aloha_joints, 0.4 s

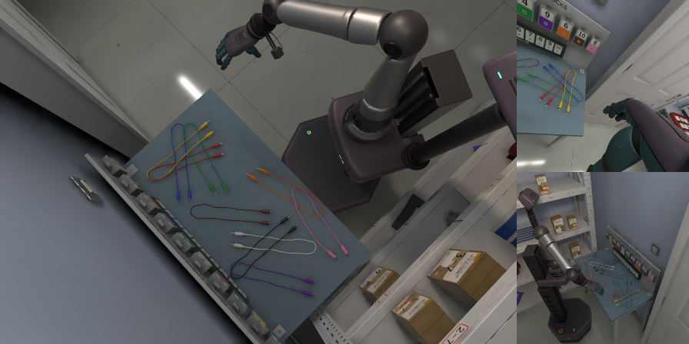R joints 84 12 32 109 35 43 -76, 383 -288 327, 0 0 -100, 100 0 0, 96, tips 15 -12 123, 21 106 124, 4 106 125, -13 107 122, -28 104 102. Torso joints 746. Base. Camera 486 236 1497, -4 -15 -99, -96 30 0
[1.458, 0.210, 0.552, 1.899, 0.603, 0.751, -1.321, 1.00, 0.015, -0.012, 0.123, 0.021, 0.106, 0.124, 0.004, 0.106, 0.125, -0.013, 0.107, 0.122, -0.028, 0.104, 0.102, 0.746, 0.000, 0.000, 0.000]

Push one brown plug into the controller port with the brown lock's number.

[1.457, 0.209, 0.552, 1.898, 0.602, 0.751, -1.318, 1.00, 0.015, -0.012, 0.123, 0.021, 0.106, 0.124, 0.004, 0.106, 0.125, -0.013, 0.107, 0.122, -0.028, 0.104, 0.102, 0.746, -0.008, -0.021, 0.224]
